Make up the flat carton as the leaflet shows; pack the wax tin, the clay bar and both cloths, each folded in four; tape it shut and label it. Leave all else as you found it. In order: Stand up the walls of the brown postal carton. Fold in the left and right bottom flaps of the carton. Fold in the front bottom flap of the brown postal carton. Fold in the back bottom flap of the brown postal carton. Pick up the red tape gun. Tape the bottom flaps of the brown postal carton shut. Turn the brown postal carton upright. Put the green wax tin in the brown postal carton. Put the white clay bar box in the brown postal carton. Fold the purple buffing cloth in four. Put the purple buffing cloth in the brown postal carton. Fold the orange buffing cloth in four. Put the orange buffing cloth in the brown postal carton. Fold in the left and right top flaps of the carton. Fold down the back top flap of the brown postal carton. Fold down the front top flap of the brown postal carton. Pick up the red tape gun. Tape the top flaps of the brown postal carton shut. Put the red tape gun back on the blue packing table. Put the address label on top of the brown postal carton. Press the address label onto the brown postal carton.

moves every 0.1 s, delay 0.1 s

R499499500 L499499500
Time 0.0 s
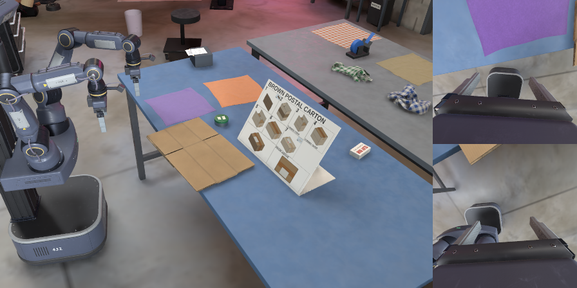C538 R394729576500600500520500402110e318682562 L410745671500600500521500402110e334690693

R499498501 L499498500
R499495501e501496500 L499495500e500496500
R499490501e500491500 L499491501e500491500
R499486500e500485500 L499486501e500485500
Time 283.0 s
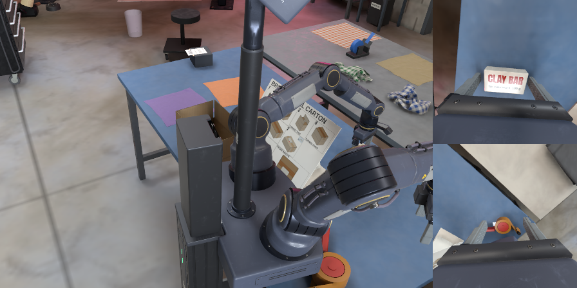C538 R633693413500600500473500404080e567616375 L661771586500600500426500433105e599668564

L499499500500500500497
hold
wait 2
L499499499500500500497
hold
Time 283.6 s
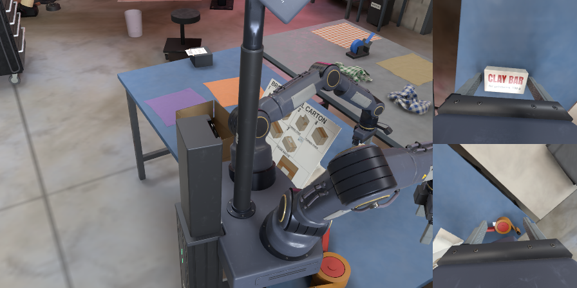C538 R633693413500600500473500404080e567616375 L661771586500600500426500433102e599668564

L499499500500500500497
hold
L499500500500500500497
hold
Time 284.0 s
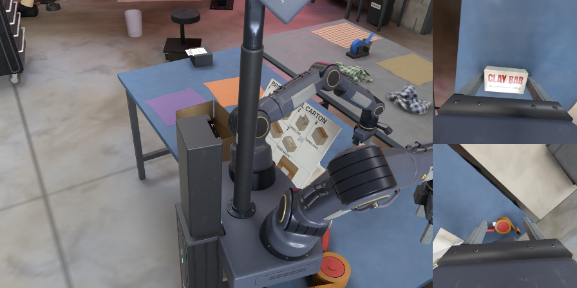C538 R633693413500600500473500404080e567616375 L661771586500600500426500433096e599668564

L499499500500500500497
hold
L499499500500500500497
hold
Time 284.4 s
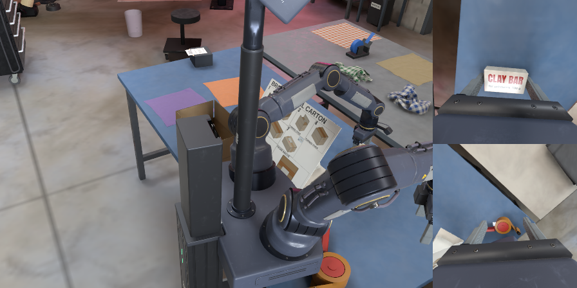C538 R633693413500600500473500404080e567616375 L660771586500600500426500433090e599668564

L500500499500500500497
hold
L499499500500500500497
L499499500
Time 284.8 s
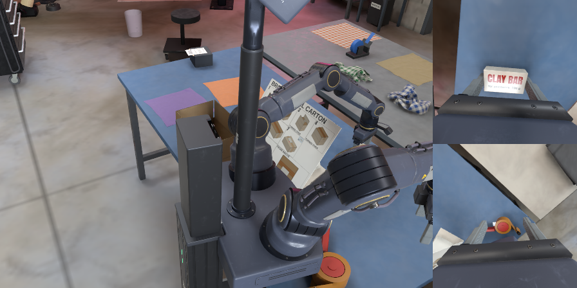C538 R633693413500600500473500404080e567616375 L661771586500600500426500433085e599668564

L499499500500500500497
L499499500500500500497
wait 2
L499488500
L499476500500500500497
L499466499500501499500
L498464497500502500500
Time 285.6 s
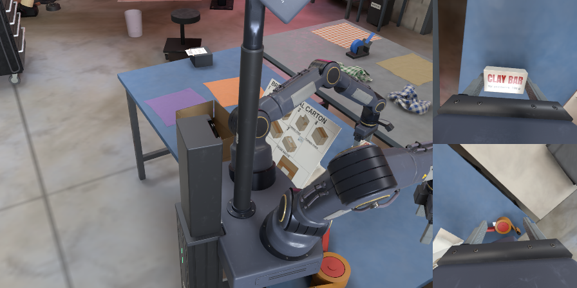C538 R633693413500600500473500404080e567616375 L661765586500600500426500433085e599665564

L498459496500503500500
L498456494500504500500
L497452493500505500500
L497450492500506500500
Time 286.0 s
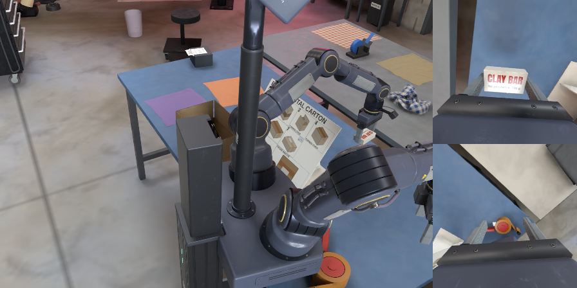C538 R633693413500600500473500404080e567616375 L660748584500600500422500437085e595654562

L497448491500507500500
L496449491500507500500
L497451490500508500500
L496453488500509500500
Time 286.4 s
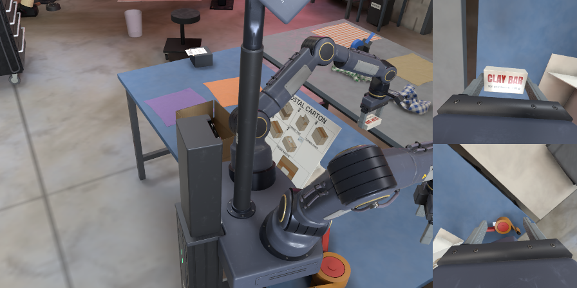C538 R633693413500600500473500404080e567616375 L659727580500600500417501445085e589642560

L496461482500511500500
L495466478500514500500
L494471474500516501500
L493474473500517501500
